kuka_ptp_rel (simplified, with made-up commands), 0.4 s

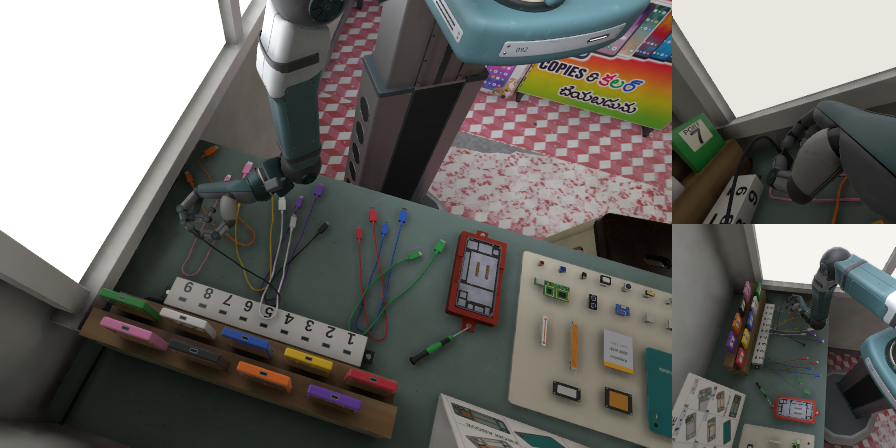R joints 82 89 95 -78 72, 180 -564 875, 67 -62 -40, -66 -75 6, 4, tips 19 33 106, 18 60 108, 6 45 64. Torso joints 842. Base. Camera 552 -459 1599, -41 19 -89, 28 96 7

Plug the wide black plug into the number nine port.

PTP_REL {A1 -3.18, A2 1.96, A3 -5.49, A4 2.66, A5 1.90}
GRIP(0.0)
SET_thumb({thumb_x 1.0, thumb_y 5.8, thumb_z -3.4})
SET_index({index_x 0.3, index_y -4.2, index_z -1.3})
